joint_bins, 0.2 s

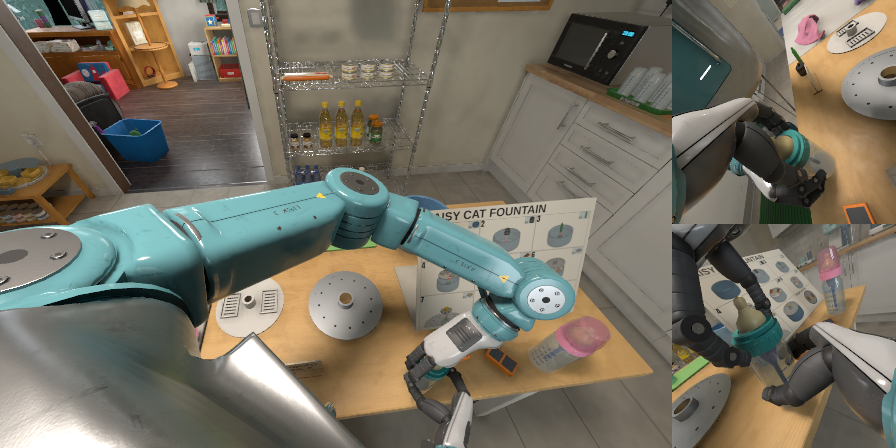R joints -23 -2 -26 104 -22 -10 83, 348 17 55, 41 80 -44, 89 -45 -1, 50, tips 16 12 124, 21 77 125, 5 78 125. L joints 78 1 -98 73 -75 101 52, 346 21 130, 0 0 -100, 92 -39 0, 65, tips 14 -6 124, 24 -86 126, 6 -86 125. Torso joints 364. Base. Head 40 45. Camera 112 52 642, 54 45 -71, 64 -76 0

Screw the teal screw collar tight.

128 128 128 128 128 128 128 93 128 128 128 128 128 128 128 128 128 122 152 140 144 138 94 192 171 129 128 128 128 128 128 128 128 128 128 128 128 128 128 128
